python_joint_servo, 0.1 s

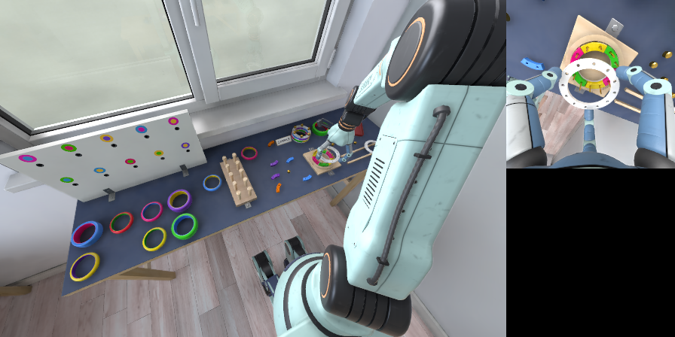R joints 40 21 107 11 44 45, 338 -298 78, 0 1 -100, -4 -100 -1, 88, tips 0 -55 147, 46 22 147, -45 22 147. Torso joints 183. Base. Camera 43 182 640, 51 -22 -83, -39 -92 0
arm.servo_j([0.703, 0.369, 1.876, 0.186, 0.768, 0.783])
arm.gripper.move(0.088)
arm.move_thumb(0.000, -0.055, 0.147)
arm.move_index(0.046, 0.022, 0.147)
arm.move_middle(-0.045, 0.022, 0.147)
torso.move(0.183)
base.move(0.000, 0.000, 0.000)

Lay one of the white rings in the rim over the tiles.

arm.servo_j([0.698, 0.373, 1.868, 0.184, 0.771, 0.789])
arm.gripper.move(0.073)
arm.move_thumb(0.000, -0.045, 0.146)
arm.move_index(0.035, 0.015, 0.146)
arm.move_middle(-0.034, 0.016, 0.146)
